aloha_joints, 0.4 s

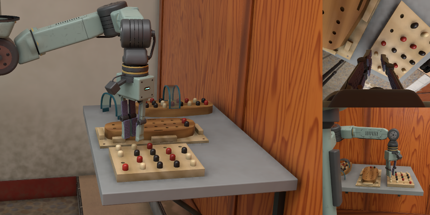R joints -12 106 87 103 74 89 52, 598 -323 66, 0 0 -100, 59 -81 0, 24. Torso joints 585. Camera 483 -1427 465, 15 95 -29, 99 -15 3
[-0.213, 1.856, 1.517, 1.800, 1.286, 1.556, 0.916, 0.20, 0.585]

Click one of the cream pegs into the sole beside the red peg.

[-0.214, 1.848, 1.521, 1.803, 1.292, 1.548, 0.919, 0.20, 0.585]
